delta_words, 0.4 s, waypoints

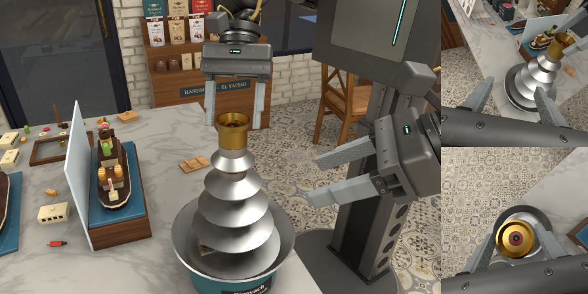R 15 241 470, -9 88 -47, -98 1 21, 67. L 124 247 319, -76 58 29, 35 0 94, 68. Base. Camera 615, -1 53 85, 100 2 0

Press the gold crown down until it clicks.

R up 22 near 1 L right 0 B500500500
